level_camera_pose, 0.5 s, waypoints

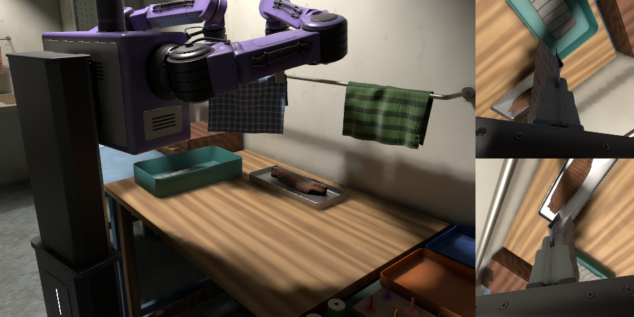R 129 169 1279, 11 97 21, -16 23 -96, 3. L -66 168 1317, 4 97 23, 17 -24 96, 3. Base. Camera 536, 0 32 95, 100 1 0
R532542570511597521484523404003 L484542579504597523517476596003 B500500500

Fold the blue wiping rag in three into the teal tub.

R522550581505599510508509401005 L472550578498600510492490599004
